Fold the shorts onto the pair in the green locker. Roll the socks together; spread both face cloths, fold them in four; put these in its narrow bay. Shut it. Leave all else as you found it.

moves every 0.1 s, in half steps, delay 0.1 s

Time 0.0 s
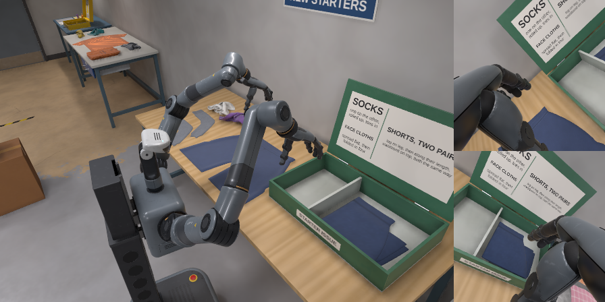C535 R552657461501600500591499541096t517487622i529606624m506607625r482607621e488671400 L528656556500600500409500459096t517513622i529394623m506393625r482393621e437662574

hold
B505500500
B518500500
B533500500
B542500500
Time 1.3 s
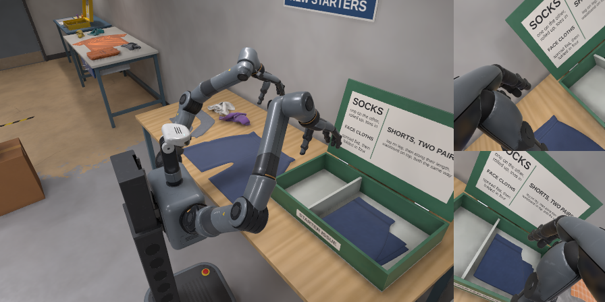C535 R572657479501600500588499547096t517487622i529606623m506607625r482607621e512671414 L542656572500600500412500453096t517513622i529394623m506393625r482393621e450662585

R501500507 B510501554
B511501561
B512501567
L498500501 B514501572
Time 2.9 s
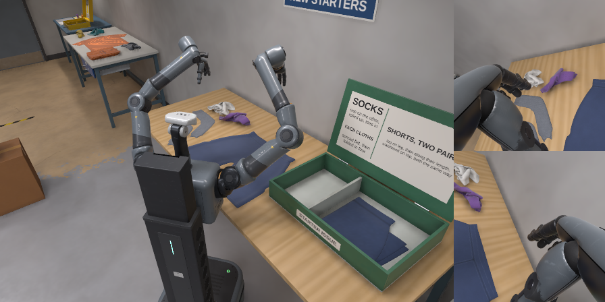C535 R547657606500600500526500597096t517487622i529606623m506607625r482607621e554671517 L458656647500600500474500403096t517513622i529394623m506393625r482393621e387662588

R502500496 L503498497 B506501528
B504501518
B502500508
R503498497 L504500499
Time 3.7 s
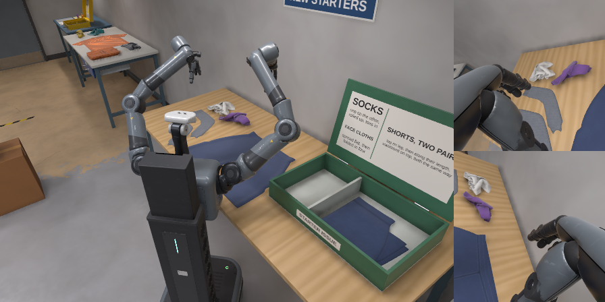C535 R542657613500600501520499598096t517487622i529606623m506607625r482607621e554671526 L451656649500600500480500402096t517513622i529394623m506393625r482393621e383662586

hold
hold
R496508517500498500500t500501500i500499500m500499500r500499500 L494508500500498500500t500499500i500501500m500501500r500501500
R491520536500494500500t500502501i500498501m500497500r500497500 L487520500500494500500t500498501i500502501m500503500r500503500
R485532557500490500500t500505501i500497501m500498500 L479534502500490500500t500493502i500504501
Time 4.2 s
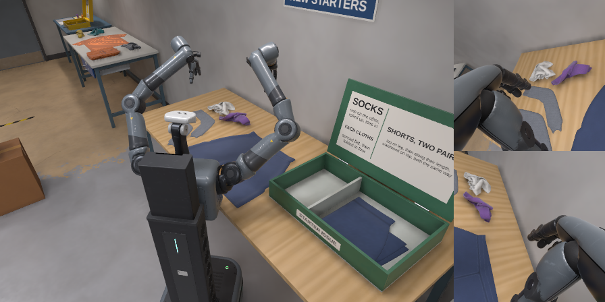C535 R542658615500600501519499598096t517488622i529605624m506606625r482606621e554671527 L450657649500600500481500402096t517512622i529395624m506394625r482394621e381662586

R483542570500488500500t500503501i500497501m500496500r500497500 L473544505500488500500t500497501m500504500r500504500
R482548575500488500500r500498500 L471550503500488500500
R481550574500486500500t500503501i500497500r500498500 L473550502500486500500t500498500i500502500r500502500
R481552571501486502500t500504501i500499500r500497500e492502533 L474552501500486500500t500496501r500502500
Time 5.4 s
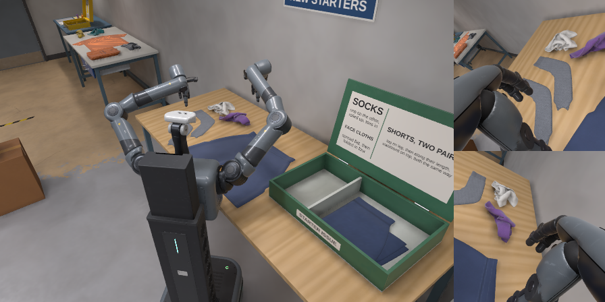C535 R531693658500600500488500599077t517500624i528593624m506594625r483594621e548676553 L434692650500600500512500401078t517500624i528407624m506406624r483407621e358673585

R489574552501484502500t500512501i499492501m500496500r500495500e493522538 L480574501498484501500t500490501i499508501m500503500r500504500
R490576547501484502500t500503500i500498500m500498500r500498500e493524535 L481574503500484500500t500497500i500503500r500502500
R492578543500484500500t500503500i500496500m500495500r500495500e493528535 L482578500500484500500t500497500i500504500m500505500r500505500
R494580539500484500500t500501499i500497499m500495500e494532534 L483580499500484500500t499498499m500505500
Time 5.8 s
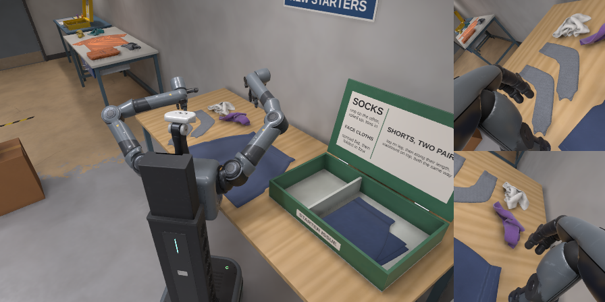C535 R529709669500600500477500597067t517507624i527588625m506591625r484589621e547682561 L430709651500600500523500403067t517494624i527413625m506409624r484411621e354677586

R494582536503484500500t500503500i500496500m500495500r500495500e497534531 L483582499500484500500t500497500i500503500m500505500r500505500
R496584532503486500500t500501500i500499500m500499500e499536527 L484584500500486500500t500497500m500505500
R496586527500488500500t500509500i500495500m500497500e498536525 L487586500500488500500t500492500i500506500m500502500
R497586524500492500500t499501500i500499500e498534523 L489588499500492500500t500499500i500501500m500502500
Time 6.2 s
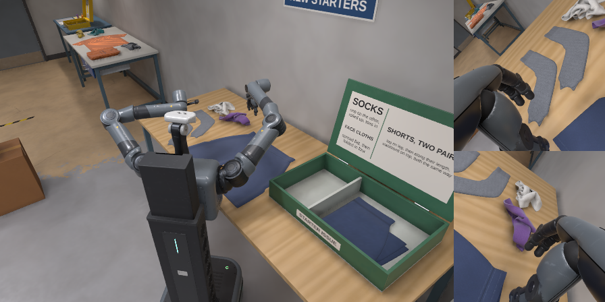C535 R528726677500600500466500594061t517508624i527585625m506586625r484584621e546689567 L427726650500600500534500406060t517491624i527416625m506415625r484416621e351682587

R498586520t500505500i500497500 L489588499500496500500t500495500i500503500m500502500
R499588517500498500500t500497500i500501500 L490588498500496500500t500502500i500498500m500501500
R500584513500496500500t500498500 L493584498t500502500e499518511
R501566510 L494564500500498500500
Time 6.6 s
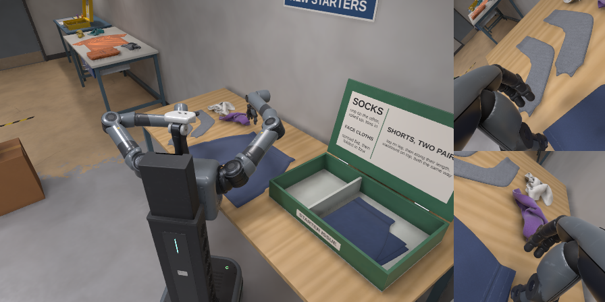C535 R528745681500600499462501593055t517512624i527582625m506584625r484584621e546697571 L424745650500600500538500407055t517488624i527418625m506417625r484416621e350687590

R501542504 L496542498
R500524500 L497526497
R500514500 L499516498
hold
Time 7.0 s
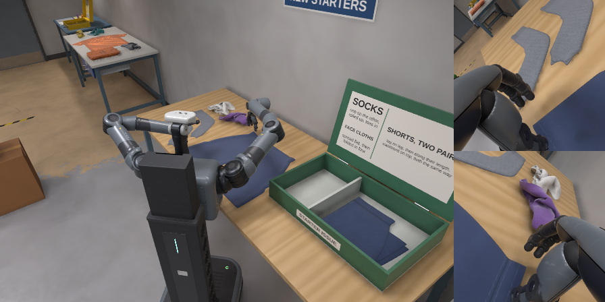C535 R528754682500600500462500592057t517510624i527583625m506584625r484584621e546700572 L424754650500600500538500408057t517490624i527417625m506416625r484416621e350689591

R500502500 L500502500
hold
hold
R500508497500498500500 L504508492
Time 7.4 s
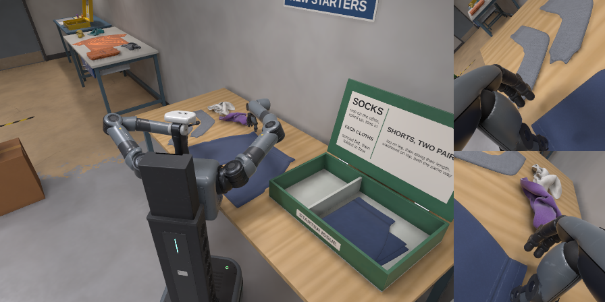C535 R528755682500600500462500592057t517510624i527583625m506584625r484584621e546700572 L424755650500600500538500408057t517490624i527417625m506416625r484416621e350689591

R502518493500496500500 L507518486
R502526493502496499500e506502495 L510526484
R502528493503496500500 L510526487501498502500
R500528494 L505528490
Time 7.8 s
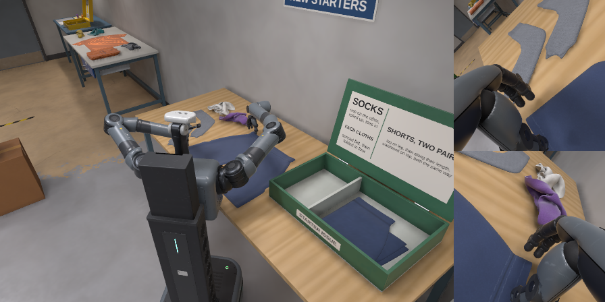C535 R528759681500600501459499591057t517510624i527583625m506584625r484584621e548701571 L425759647500600500539500408057t517490624i527417625m506416625r484416621e351690593

R502530496500498500500 L502530496
R500528500 L502528499
R498522501 L500522500
R500516500 L499516498
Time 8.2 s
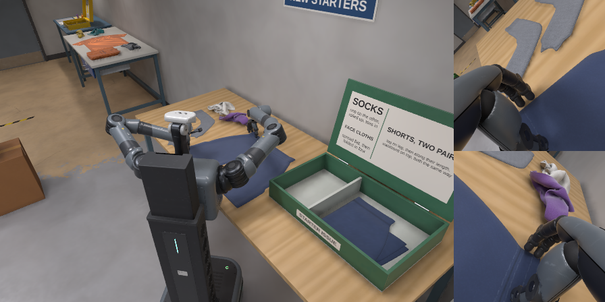C535 R528765681500600501458500591057t517510624i527583625m506584625r484584621e548704572 L426765647500600500539500408057t517490624i527417625m506416625r484416621e352692594

R502510499 L499510498
L500504500
hold
L500500500
hold
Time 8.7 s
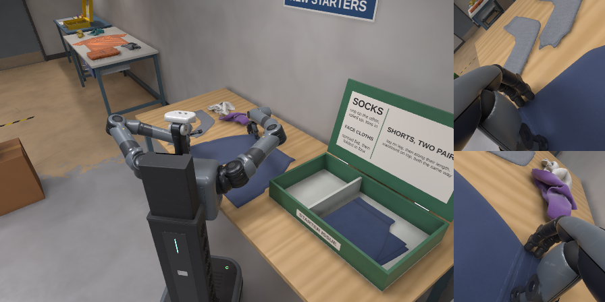C535 R528766681500600501458499591057t517510624i527583625m506584625r484584621e548704572 L426767646500600500539500408057t517490624i527417625m506416625r484416621e352692595

hold
R500502500 L500502500
R500506500 L500506500
R500508500 L500508500
R500508500 L500506500
R499508498 L500506500
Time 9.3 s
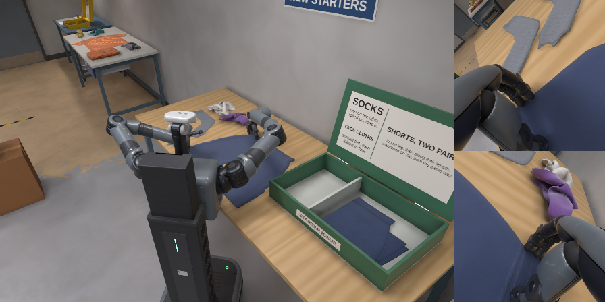C535 R528767681500600501458499591057t517510624i527583625m506584624r484584621e548705572 L426768646500600500539500408057t517490624i527417625m506416625r484416621e352693595

L500506500
R502508499 L500508500
L500508500
R502510499 L500508500
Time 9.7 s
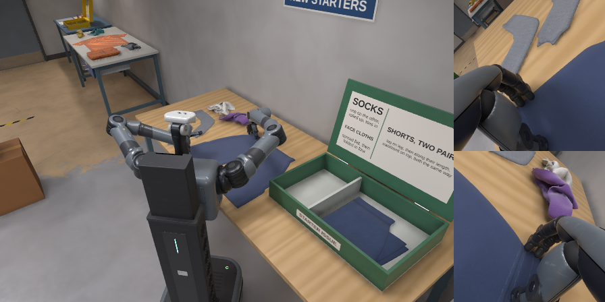C535 R528767681500600501458499591057t517510624i527583625m506584624r484584621e548705572 L426769646500600501539501408057t517490624i527417625m506417625r484416621e352694595

L500508500
hold
R500510500
L500508500
Rt501499500
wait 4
Rt500501500i500499500r500495500 Lt500499500i500501500r500505500
Rt501512499i500494500m500497500r501494500 Lt501489499i500506500m500503500r501506500
R500512500t502522497i499488499m500494499 Lt501478497i499512499m500506499
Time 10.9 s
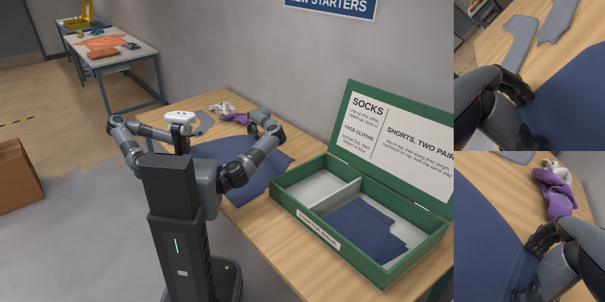C535 R528767681500600501458499591056t516510624i527583625m506584624r484581621e548705572 L426769646500600500539500408057t517490624i527417625m506416624r484419621e352694595

Rt502529495i499484498m500491499r500497500 Lt502471495i499516498m500509499r500503500
R501510502t502531492i499482497m500488499r500495500 Lt503469491i499519496m500512498r500505500
Rt501518495m500490499r501493500 Lt501483496i499513498m500510499r501508500
Rt500502500i500494499m500493500r501491500 Lt500498501i500505500m500506500r501509500
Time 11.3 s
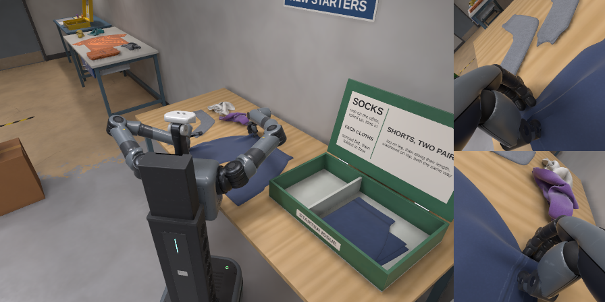C535 R528768681500600501458499591011t518541618i525565623m506572623r485575621e548705572 L426770646500600501539501408011t519459618i525435622m506428623r485425621e352694596

R502508499t499493504i500499501r501491500 L500504500t499507504m500503501r501508500
Rt499492504i500500501m500498501r501493500 L500508500t499508504i500500501m500503501r501507500
R502510499t499493503i500501501m500499501r500495500 Lt499508503r500505500
Rt499494502i500501501m500499501r500496500 Lt499507502i500499501r500504500
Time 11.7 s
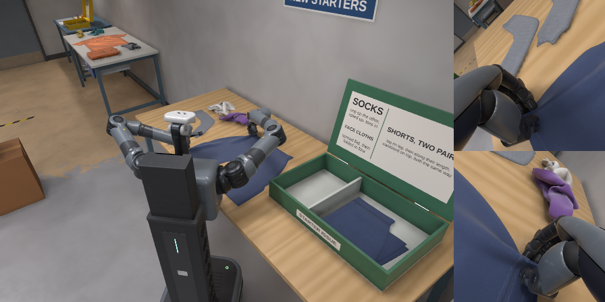C535 R528768681500600501458499591012t518537621i525563623m506567623r486565621e548705572 L426769647500600501539501408010t519461621i525437623m506433623r486435621e352694596

Rm500499501 Lt499507502r500503500
Rt500494502i500502501m500500501r500499500 Lt499507502i500498501m500500501r500501500
Rt500491502i500505501m500503501r500505500 Lt499510502i501494501m500497501r500495500
Rt499487502i501509501m500506501r499511500 Lt499514502i501490501m500493501r499489500
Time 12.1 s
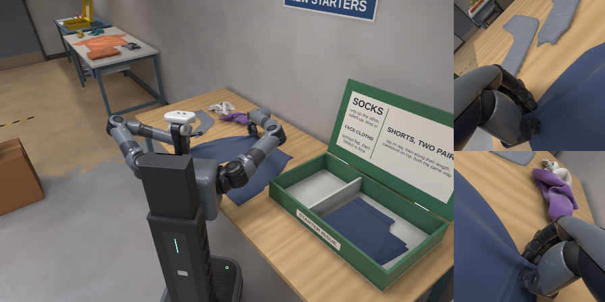C535 R528768681500600502458499591015t517534622i525564624m506567624r486562621e548705572 L426769647500600501539501408014t518465622i525437624m506434624r486438621e352694596

Rt499486501i501509500m500507500r499511500 L500508500t499514502i501490501m500492501r499489500
Rt499487501i501508500m500507500 L500508500t499514502i501492501m500493501
Rt500488500i501506500 Lt499513501i501494500m500495500
Rt500489501m500504501 Lt499512501i500495500m500496500
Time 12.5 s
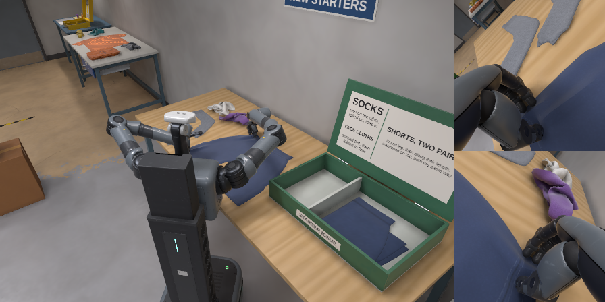C535 R528768681500600501458499591033t517524623i526574624m506574624r485574621e548705572 L426769647500600501539501408033t518476623i526427625m506427625r485426621e352694596

R503512500 Lt499510500
Rt500498501i500500501m500500501r500497500 Lt499500500i500499500m500499500r500504500
Rt501513498i500494499m500497499r500496500 Lt501487498i499507499m500504499
R503512497t502528493i499485497m500493498 Lt502472493i499515497m500508498
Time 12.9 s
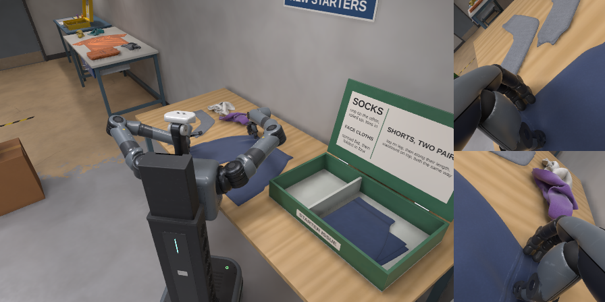C535 R528767681500600501458499591040t517519623i526575625m506575624r485572621e548705572 L426769647500600501539501408041t517481623i526424624m506424624r485428621e352694596

Rt504539486i498479494m500489497 L500508500t504461486i498521495m500512497
R501508502t504532486i498481494m500489497r500497500 Lt504467486i498519495m500511498r500502500
Rt502517493m500492499r500495500 Lt502483493m500509499r500504500
R502508499t501510497i499489498m500495500r500495500 L500506500t501492498i499510498r501506500
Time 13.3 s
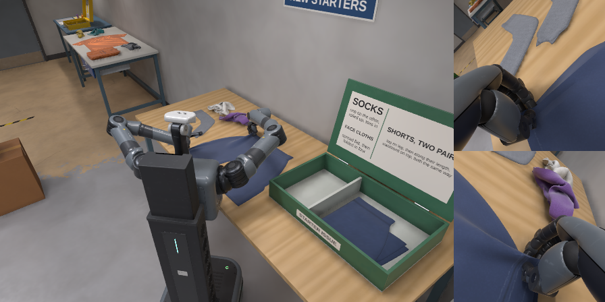C535 R528768681500600501458499591002t519546617i525563622m506565622r485569621e548705572 L426770646500600501539501408000t518451615i525438622m506436622r485431621e352694596

Rt500504500i499491499r500495500 L500508500t501498500i499509498m500503500r501507500
Rt500499501i499493499m500497500r500495500 Lt500503503i500506500m500502501
R501512502t500497502i500495499m500498500 Lt500506504i500504500m500501501r500504500
Rt500497502i500496499m500498501 Lt500506504i500503500m500500501
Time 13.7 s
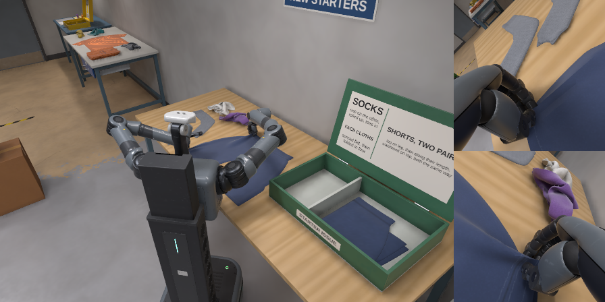C535 R528768680500600501458499591003t518544619i525563624m506564623r486562621e548705572 L426769647500600501539501408000t518453618i525439624m506438623r486438621e352694596

Rt499494503i500499500m500500501r500501500 Lt500509503i500499500m500498501r500499500
Rt499490503i500502501m500502501r500503500 Lt499513503i500497501m500497501r500496500
Rt499489503m500502501r500504500 Lt499513503i500496501
Rt499489502i500503501 Lt499512502i500496501m500497501
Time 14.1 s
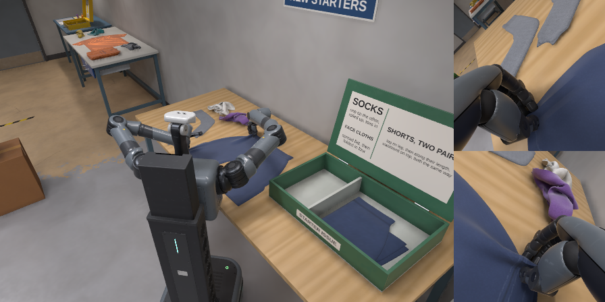C535 R528768681500600502458499591009t518537622i525563624m506563623r486563621e548705572 L426769646500600501539501408009t517463622i525439624m506438624r486437621e352694596

Rt499489502m500502501r500501500 L500508500t499511502i500496501m500497501r500499500
Rt500496501r500496500 Lt500503501i500498501m500499501r500504500
Rt501507499i500496499m500499500r501494500 Lt501492499i500503500m500502500r500505500
R502512499t502518495i499490497m500496499 Lt502482494i499509497m500505498
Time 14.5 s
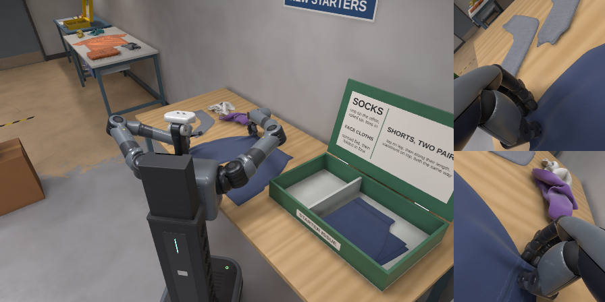C535 R528768681500600501458499591015t517532623i525564624m506564624r486563621e548705572 L426769646500600501539501408016t517468623i525436624m506436624r486438621e352694596

Rt503527489i499484494m500492497 Lt503474490i499514495m500507497
Rt504530485i499482493m500491497 Lt504471486i499517493m500509497r500502500
R503510500t504529484i498481492m500491497r500499500 Lt504474486i499517493m500508497
Rt505529484 Lt505474485i499518493m500508497r500502500
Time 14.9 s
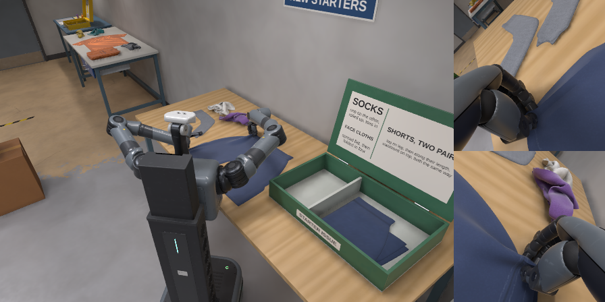C535 R528768680500600501458499591002t517542621i525560623m506560623r486559621e548705572 L426769646500600501539501408000t517455620i525441623m506441623r486441621e352694596

Rt505530483i498479491m500491496r500498500 Lt505473485i498520492m500509497r500502500
Lt505473484m500510496r500502500
R503512500i498478491m500490496r500498500 L498508501t505472484i498521491m500510496r500502500
Lm500511496r500502500
hold
Rt506531482m500490496r500499500 Lt505471483i498522490
Ri498478490 Lm500511495r500501500
hold
Ri498477490
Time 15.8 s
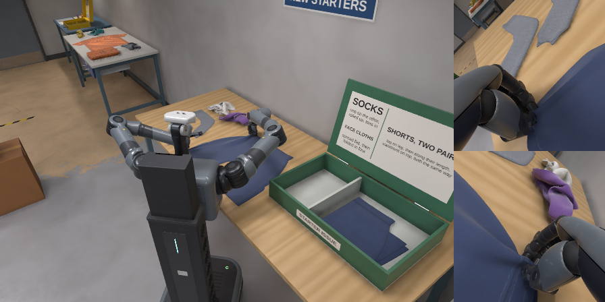C535 R528768680500600502458499591001t517543621i525560624m506559623r487556621e548705572 L426769646500600501539501408000t517454620i525441624m506442624r487446621e352694596

Rm500489496
R503508500 L500504500
R503500500497500500500r500499500 L500494500497500500500
R504490499 L500482500
R505480496497500500500t506532482 L503468497497500500500i498523490
R505472493497500500500i498477490 L505460493r500501500
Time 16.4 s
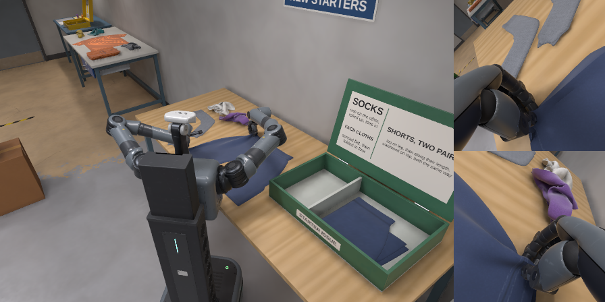C535 R528766680500600500458500591000t517543621i525560624m506559624r487555621e549704571 L426766646500600499539499408000t517454620i525441624m506442624r487446621e352693595

R505470493 L504460492
R505472493i498476490m500489495r500499500 L506462492m500512495
R505474493 L508464488
R506476492t506532481i498476489m500488495 L511464485
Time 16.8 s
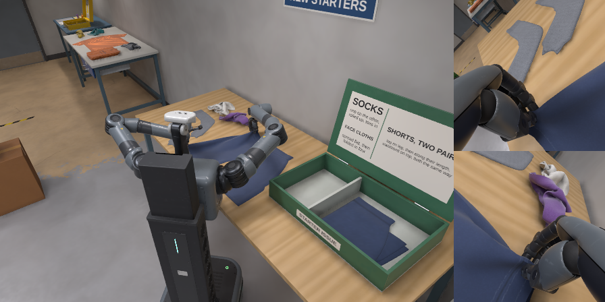C535 R529760679500600499458501591000t516543621i525560625m506559624r487554621e550702570 L427758644500600499539499408000t517454620i525441624m506442624r487447621e351690593

R508478491i498476489 L511466483t506470482
R506482492 L510472484
R505488493t506533481r500499500 L507480489i498523489
R502494496i498476489 L505486493r500501500e503488495
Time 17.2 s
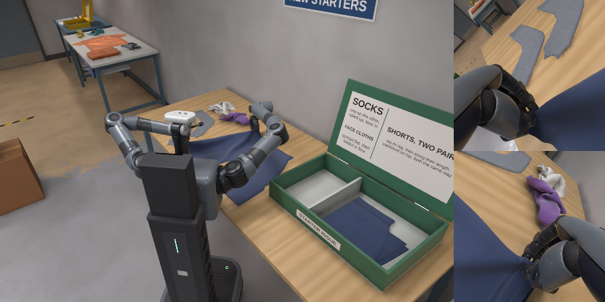C535 R531756677500600499458501591000t516543621i525560625m506559624r487554621e551701568 L429751641500600499539499408000t517454620i525441624m506442624r487447621e352688592

R500496497 L503492495
L502494496
R502498499i498475489m500487494
L500500500
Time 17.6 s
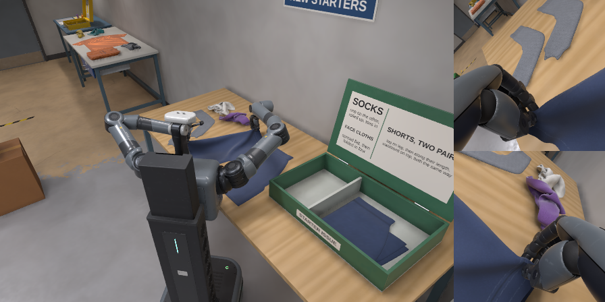C535 R531755676500600499458501591000t516543621i525560625m506559624r487553621e551700567 L430750640500600499539499408000t517454620i525441624m506442624r487447621e352686591

hold
R500500500
Rr500499500
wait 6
Le494514505
Le492524509
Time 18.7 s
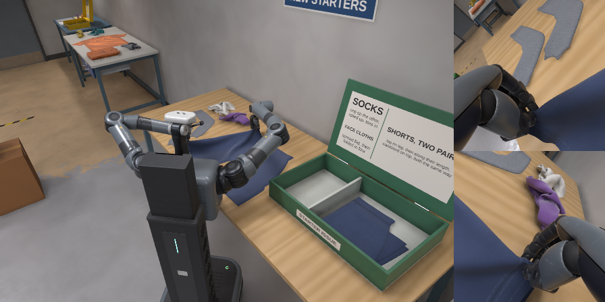C535 R531756677500600499458501591000t516543621i525559625m506559624r487553621e551700568 L430750640500600499539499408000t517454620i525441624m506442624r487448621e352687592

R500498500 L500498500e494522508
R500492500 L502486499e497508503
R502482499503500500500 L503470495499502498500
R505474496504502502500e504484489 L507454489
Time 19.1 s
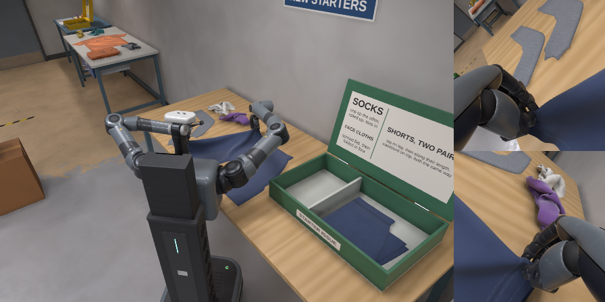C535 R531755677500600499458501591000t516543621i525559625m506559624r487553621e551700567 L430748640500600499539499408000t517454620i525441624m506442624r487448621e351690593

R505468493505504503500 L511442485497500500500
R506466492505504503500 L514438480496500498500
R507468489507504502500 L518440477496500498500
R510468487507504502500 L518442475496500498500
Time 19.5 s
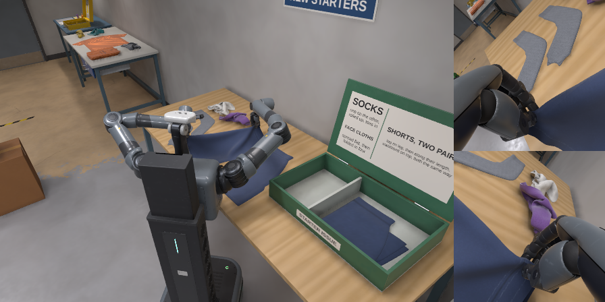C535 R532748675498600503460496592000t516543621i525559625m506559624r487553621e553697563 L433737637501600497538497408000t517454620i525441624m506442624r487448621e352685591

R511468485505504503500 L521444469
R513470481505504503500 L523448465496500498500
R514472480507506502500 L526454462496500498500
R516476476507506502500 L530460459496500498500
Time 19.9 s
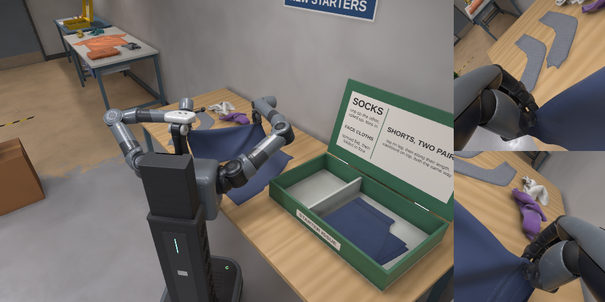C535 R534742672496600508464491593000t515543621i525559625m506559624r487553621e557694557 L437725630503600494538494408000t517454620i525441624m506442624r487448621e356681591

R518480472507504502500 L532466454496500498500e525472495
R521482469505504503500 L532470452493500498500
R521484469505504503500e516490460 L533474449
R520484470506504500500 L533476449496502498500
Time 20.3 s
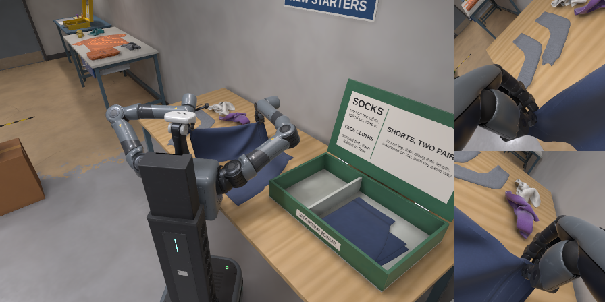C535 R538737666495599514467486593000t515543621i525559625m506559624r487553621e561693548 L444718620504600491538490408000t517454620i525441624m506442624r487448621e361675590

R520486470506504500500 L533478449496502498500
R521488469505504503500 L534480448496500498500
R523490468505504503500 L537482448496500498500
R523492468506504500500 L537486448496500498500e534488506
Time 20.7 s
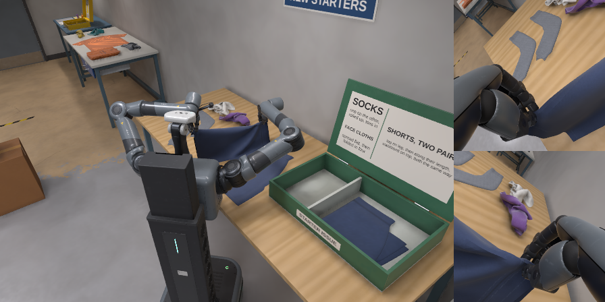C535 R542735660494598518470481594000t515543621i525559625m506559625r487553621e564693539 L451714609505599489538488408000t517454620i525441624m506442624r487448621e368670590

R520494468506504500500t507533481 L534490448496500498500
R520496468504504502500 L534494448496500498500
R521498466504502502500 L536496446496500498500
R523498468504502502500 L536498443496500498500
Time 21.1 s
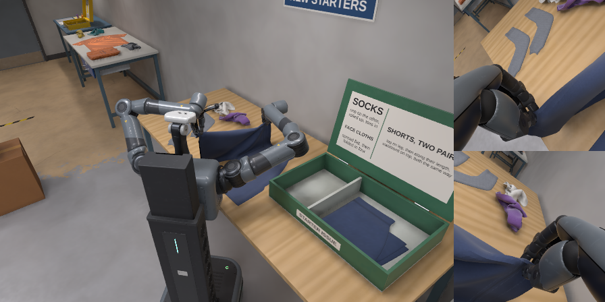C535 R547734653494597522473477594000t515543621i525559625m506559625r487553621e567694530 L459712597506599486538485409000t517454620i525441624m506442624r487448621e376667590

R521498469 L536500443
R520500468501502502500 L537500445
R521500466 L536500446497500500500
R523502468 L536504446
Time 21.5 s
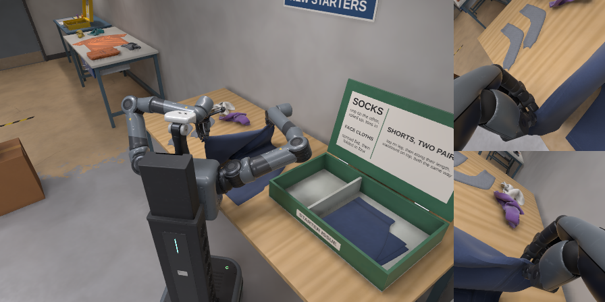C535 R551734646493597524475475593000t515543621i525559625m506559625r487553621e568695522 L467712585506599485538484409000t517454620i525441624m506442624r487448621e385663588

R521504469 L536508446
R520508470500500500500 L536514446
R520510470 L534516448
R521510469 L534518448
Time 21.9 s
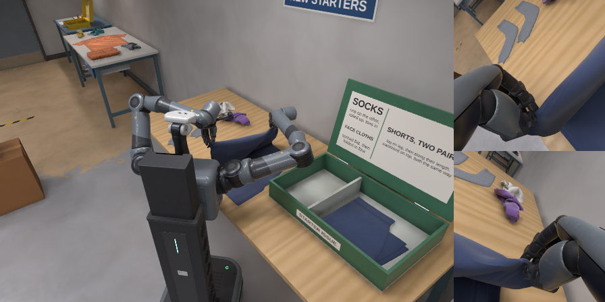C535 R556735639493597525475474593000t515544621i525559625m506559625r487553621e568697516 L474714574506599484538483409000t517454620i525441624m506442624r487448621e396660586

R521512469 L533520449e552508503
R520514470 L533524449e558518513
R518514475 L531526453e555512503
R514512480 L524520464
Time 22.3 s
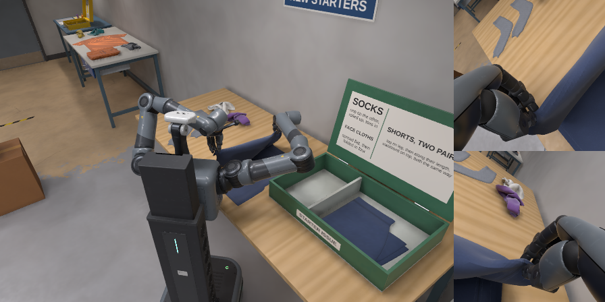C535 R560738633493597525475474593000t515544621i525559625m506559625r487553621e568698510 L481719563506599484538483409000t517454620i525441624m506442624r487448621e408662586

R510508484 L515514474
R505504490 L508508485
R502502496 L504504492
R502502499 L502502496
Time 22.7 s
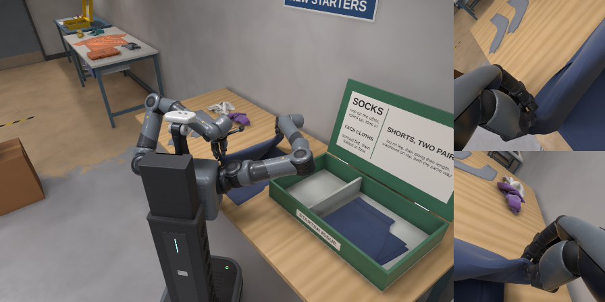C535 R562739630493597525475474593000t515544621i525559625m506559625r487553621e568698507 L485722558506599484538483409000t517454620i525441624m506442624r487448621e412662584

hold
hold
hold
hold
